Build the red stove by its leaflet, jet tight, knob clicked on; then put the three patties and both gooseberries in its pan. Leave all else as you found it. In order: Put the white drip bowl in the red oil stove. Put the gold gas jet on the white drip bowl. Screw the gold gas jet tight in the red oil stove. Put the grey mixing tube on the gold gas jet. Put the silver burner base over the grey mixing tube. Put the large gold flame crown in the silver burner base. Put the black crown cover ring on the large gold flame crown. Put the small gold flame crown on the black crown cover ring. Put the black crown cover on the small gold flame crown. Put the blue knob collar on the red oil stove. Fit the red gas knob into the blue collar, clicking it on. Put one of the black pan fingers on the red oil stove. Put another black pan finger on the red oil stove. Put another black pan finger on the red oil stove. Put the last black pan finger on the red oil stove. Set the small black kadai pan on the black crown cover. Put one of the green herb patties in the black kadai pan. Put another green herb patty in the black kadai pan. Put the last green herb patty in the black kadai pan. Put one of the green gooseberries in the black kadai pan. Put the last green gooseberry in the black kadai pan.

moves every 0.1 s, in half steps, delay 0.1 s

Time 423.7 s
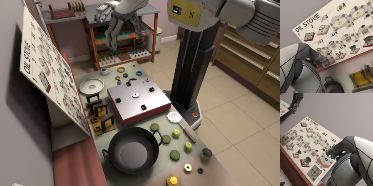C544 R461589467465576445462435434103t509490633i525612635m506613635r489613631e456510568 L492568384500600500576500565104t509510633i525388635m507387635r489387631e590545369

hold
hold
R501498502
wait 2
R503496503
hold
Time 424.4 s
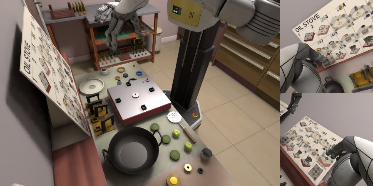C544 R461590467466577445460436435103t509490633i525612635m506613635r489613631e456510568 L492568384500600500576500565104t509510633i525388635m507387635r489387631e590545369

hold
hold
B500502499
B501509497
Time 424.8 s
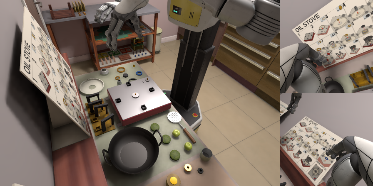C544 R461590467466577445460436435103t509490633i525612635m506613635r489613631e456510568 L492568384500600500576500565104t509510633i525388635m507387635r489387631e590545369

B502518495
B503527492
B504535490
B505543487
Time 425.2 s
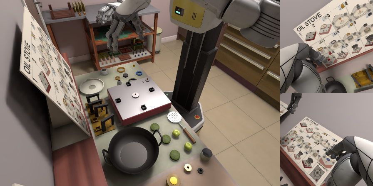C544 R466590461465577446458436436103t509490633i525612635m506613635r489613631e463510562 L494568378500600500577500564104t509510633i525388635m507387635r489387631e593545360

B506550485
B507556483
B508561482
B509566480
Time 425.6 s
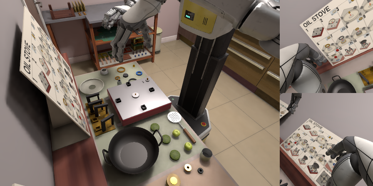C544 R474590450463577447456436438103t509490633i525612635m506613635r489613631e474510552 L499568366500600500580500560104t509510633i525388635m507387635r489387631e597545346

B509569479
B509571479
B509571479
B509571479
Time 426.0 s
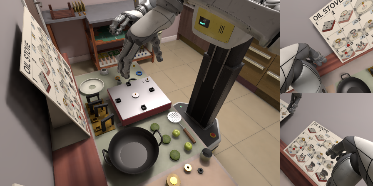C544 R486590432460577450452436440103t509490633i525612635m506613635r489613631e492510535 L506568346500600500583500555104t509510633i525388635m507387635r489387631e602545322

B509569479
B508566480
B508562481
B507557483
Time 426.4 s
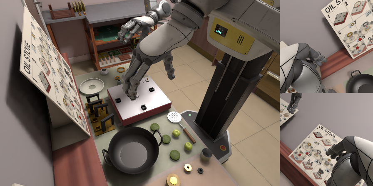C544 R497590413457577452448436443103t509490633i525612635m506613635r489613631e509510516 L512568327500600500587500550104t509510633i525388635m507387635r489387631e605545296

B506552484
B505545486
B505537489
B504529492
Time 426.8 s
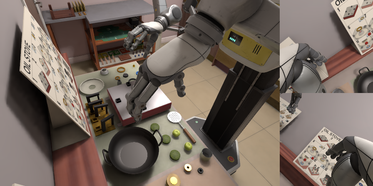C544 R504590400455577455446436446103t509490633i525612635m507613635r489613631e521510501 L515568312500600500589500546104t509510633i525388635m507387635r489387631e607545277

B502521494
B501512496
hold
hold
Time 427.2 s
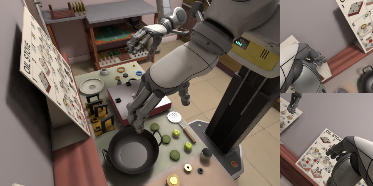C544 R506590394454577455445436446103t509490633i525612635m506613635r489613631e526510495 L516568307500600500589500545104t509510633i525388635m507387635r489387631e607545269

hold
hold
hold
hold
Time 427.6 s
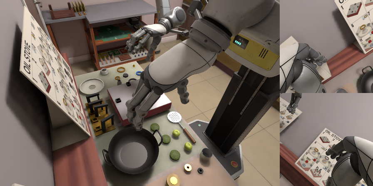C544 R506590395454577455445436447103t509490633i525612635m506613635r489613631e526510495 L515568308500600500589500545104t509510633i525388635m507387635r489387631e607545269

hold
hold
hold
R500498503
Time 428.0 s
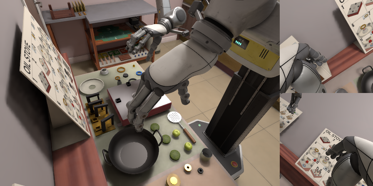C544 R506590395454577455445436447103t509490633i525612635m506613635r489613631e526510494 L516568308500600500589500545104t509510633i525388635m507387635r489387631e608545269

R490494506503504503500
R469486519508510509500
R442474534513516515500
R418462554517522520500e524488535
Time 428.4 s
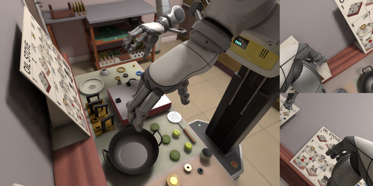C544 R499587399447576462445435447103t509490633i525612635m506613635r489613631e528508497 L515568308500600500589500545104t509510633i525388635m507387635r489387631e607545269

R397450574522530523500e530486548
R384438598526538525500e538484554
R378426619529542522500e543486560
R379420642531546518500e549492566
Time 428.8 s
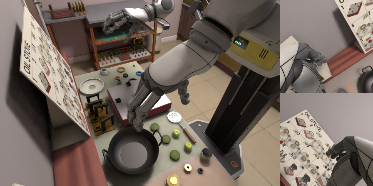C544 R478577417431571487443436448103t509490633i525612635m506613635r489613631e534506506 L515568308500600500589500545104t509510633i525388635m507387635r489387631e607545269

R389422663532550510500e550502571
R405430678530550501500e549518574
R423444684526546491500
R441464681523540481500
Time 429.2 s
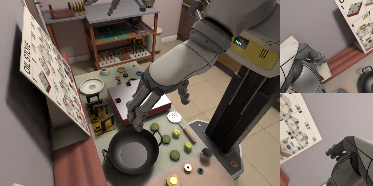C544 R455562453431568526429445457103t509490633i525612635m506613635r489613631e546507523 L515568308500600500589500545104t509510633i525388635m507387635r489387631e608545269

R459490668517532470500
R474516643510520463500
R485540609502506459500
R492558577495492457500e502580533
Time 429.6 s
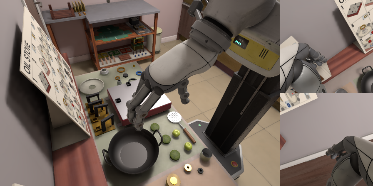C544 R448564489458581542410471466103t509490633i525612635m507613635r489613631e555525540 L515568308500600500589500545104t509510633i525388635m507387635r489387631e607545269

R495572544489482457500e488592523
R498584510485472458500e477592509
R501592483485466460500e469590497
R506592458483460465500e457598484
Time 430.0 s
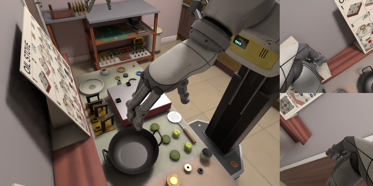C544 R447580494477593529412493454103t509490633i525612635m506613635r489613631e553541544 L515568308500600500589500545104t509510633i525388635m507387635r489387631e607545269

R509588437480458467500e455596475 Le498498501
R512578424480458473500e454584468
R515564422479460478500e456574464
R514546427483464483500
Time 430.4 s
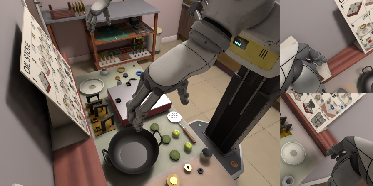C544 R449599479493599511429503429103t509490633i525612635m506613635r489613631e544559540 L515568308500600500589500545104t509510633i525388635m507387635r489387631e608544268

R515534437485472489500
R512520453488480492500
R509508474493490495500
R505502490
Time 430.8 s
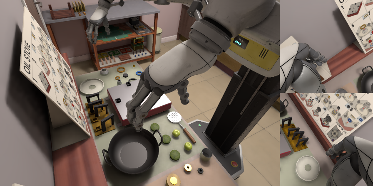C544 R451606467500600500444500417103t509490633i525612635m506613635r489613631e538569534 L515568308500600500589500545104t509510633i525388635m507387635r489387631e608544268

hold
hold
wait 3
R504496499500498500500
hold
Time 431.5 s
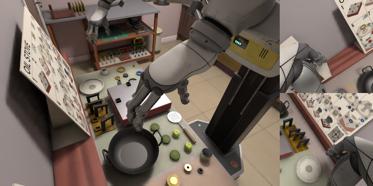C544 R451606467500600500444500417103t509490633i525612635m506613635r489613631e537570533 L515568308500600500589500545104t509510633i525388635m507387635r489387631e608544268

hold
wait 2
Rr499489501
Rr499455493
Ri501500500r500437468
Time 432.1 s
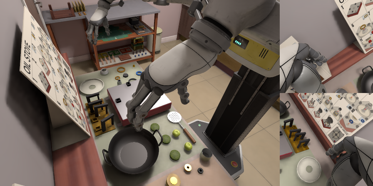C544 R451606466500600500445500417103t509490633i525612635m506613635r488606632e537570533 L515568308500600500589500545104t509510633i525388635m507387635r489387631e608544268

Rr501447444
Rr502476450
hold
Rr500500492
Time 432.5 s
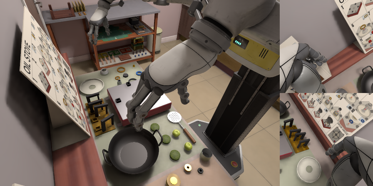C544 R451606466500600500445500417103t509490633i526612635m506613635r489543576e537570533 L515568308500600500589500545104t509510633i525388635m507387635r489387631e608544268

Rt500502501i500499500r500500498
R503508497t501506501i500496501m500496500 L503508500500506500500
R499526493t501509501i500493501m500493500 L503524500500518503500
R492552488t502510500i500490500m500490500 L500552500500534506500
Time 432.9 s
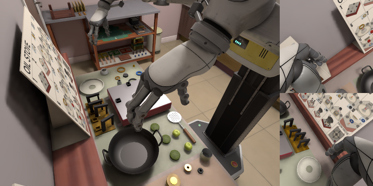C544 R451608466500600500445500417101t509493634i526610636m506610635r489543572e537570533 L515569308500600500591500542104t509510633i525388635m507387635r489387631e608544268

R486578483t501507500i500489500m500489500 L498578501501550507500
R483596477i500491499m500489500 L498594501502560509500
R482604476t500502499i500491500m500489500 L498598501501564510500
R482606476500502503500t501506500i500490500m500489500 L498598501501564510500
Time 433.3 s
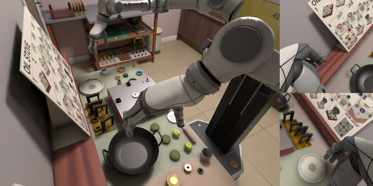C544 R447625462501600500445500417078t511502634i526596635m506597635r489543572e535579529 L514586309495600501600505506104t509510633i525388635m507387635r489387631e615555265

R482606479t501509500i500490500m500489500 L498596504502564509500
R483604480t502510500i500489500m500489500 L498594504502562509500
R483600480t502510500i500489500m500489500 L497594503503562510500
R487582482t502510500i500489500m500489500 L496596501505562509500
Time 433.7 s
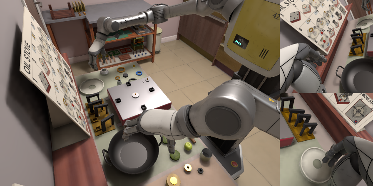C544 R443648458500600500444500417054t512512634i526583636m506583635r489543572e533592521 L513606310491599504591510460104t509510633i525388635m507387635r489387631e622566264

R491556487t502510500i500489500m500490500 L496596501505562506500
R496530493t502510500i500494500m500495500 L496596501505562506500
Rt502510500i500496500m500496500 L496594501505562506500
Rt500504499i500496499m500497499r500500499 L497576503505554506500
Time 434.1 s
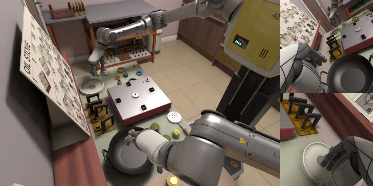C544 R441659456500600500444500417031t514524634i526571636m506572635r489543572e532599514 L511627310490599513564516425104t509510633i525388635m507387635r489387631e618575267

R501496502t501519495i499488497m500488496r500500497 L500552506504538505500
Rt500501500i500499500m500499500r501500500 L501528502503520503500
Rt500501501i500503501r500500501
Rt500507499i499499500m500499500r500501500 L503498500500502500500
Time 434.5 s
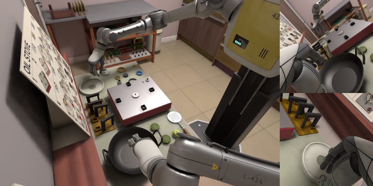C544 R440659456500600500444500417015t516534633i525565635m506566634r489543571e532599514 L511637311491598519544521412104t509510633i525388635m507387635r489387631e610584273

Rt500499501i500503501m500502501r500500501
Rr500500501
Ri501504501r500500501
Lr499511501
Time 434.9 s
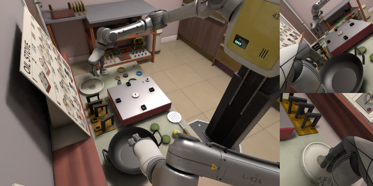C544 R441659456500600500444500417019t516533634i525569636m506569635r489543572e532599514 L511637311491598518543520412104t509510633i525388635m506387635r489387631e610584273

L504498499r499545493
Li501500500r500563468
Lr501553444
Lr502524450
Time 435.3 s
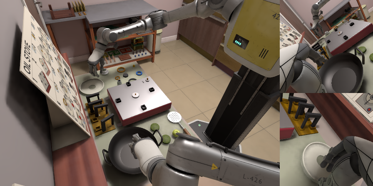C544 R441659456500600500444500417021t515532634i526570636m506569636r489544572e532599514 L511637311491598518543520412104t509510633i525388635m507387635r487445612e610584273

hold
Lr500500492
Lt500498501i500501500r500500498
R503510500 Lt501494501i500504501m500504500
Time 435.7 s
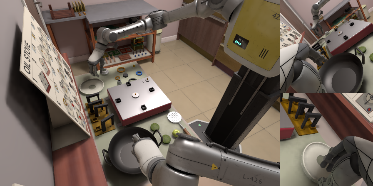C544 R441659456500600500444500417021t515532634i526570636m506569636r489544572e532599514 L511637311491598518543520412104t509510633i526388635m507387635r489457572e610584273

R502530499500498500500 Lt501491501i500507501m500507500
R502546499 Lt502490500i500510500m500510500
R500550497 Lt501493500i500511500m500511500
R502542499 Li500509499m500511500
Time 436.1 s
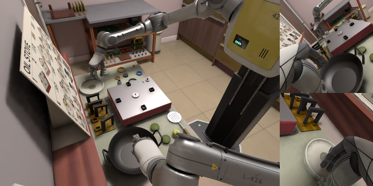C544 R440666456500600500445500416021t515532634i526570636m506569636r489544572e532602512 L511637311491598518543520412086t510499636i526398636m506396635r489457572e610584273

R503528500 Lt500498499i500509500m500511500
R503512500 Lt501494500i500510500m500511500
Lt501491500i500511500m500511500
Lt502490500i500511500m500511500
